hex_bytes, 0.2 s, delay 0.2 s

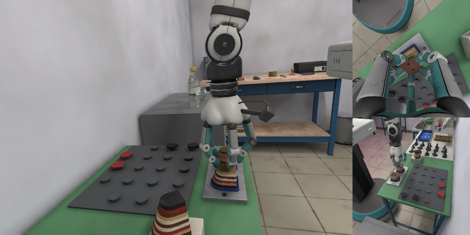R 99 225 448, 1 100 0, -97 0 24, 37, tips 0 -27 147, 25 -8 146, 16 21 146, -15 21 146, -25 -8 146. Base. Camera 303, -2 26 97, 100 9 0

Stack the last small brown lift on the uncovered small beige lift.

8007FE836800800800DCD800800800800800800800800800800800800800800800800800800
